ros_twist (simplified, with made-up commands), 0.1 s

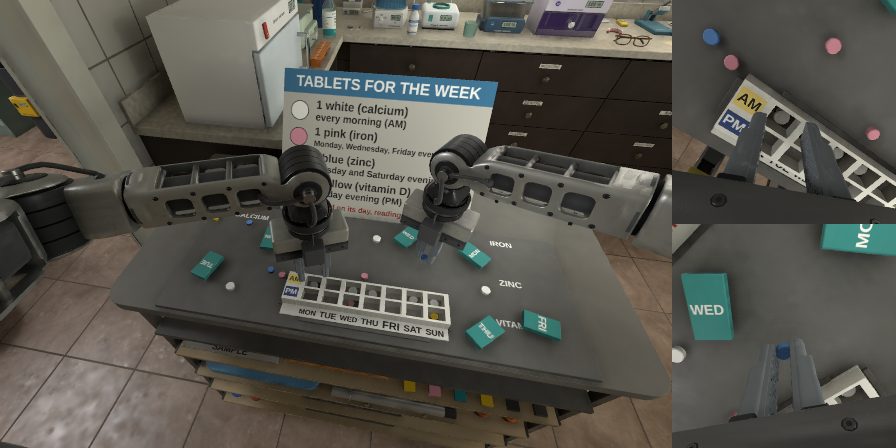R 495 -86 49, 0 0 -100, -41 -91 0, 12. L 412 111 60, 0 0 -100, 41 -91 0, 31. Base. Camera 118 15 509, 67 13 -73, 18 -98 0

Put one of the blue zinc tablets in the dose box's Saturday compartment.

right_twist: {linear: {x: -0.149, y: 0.023, z: 0.065}, angular: {x: 0.00, y: 0.00, z: 0.00}}
right_gripper: {position: 0.009}
left_twist: {linear: {x: 0.117, y: 0.007, z: 0.025}, angular: {x: 0.00, y: 0.00, z: 0.00}}
left_gripper: {position: 0.031}
cmd_vel: {linear: {x: 0.000, y: 0.000}, angular: {z: 0.00}}
